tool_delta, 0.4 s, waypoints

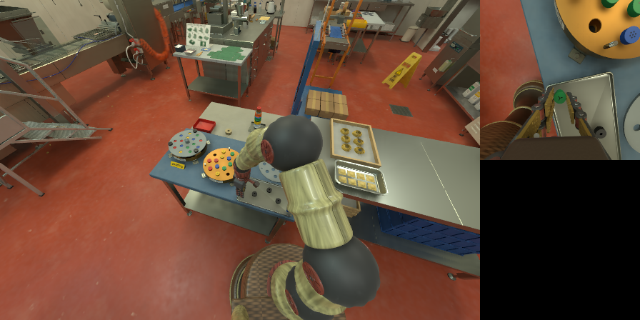R 13 849 426, 0 100 1, 48 -1 88, 26. Camera 1764, 0 79 61, 100 0 0

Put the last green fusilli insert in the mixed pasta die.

R550524441500500500491
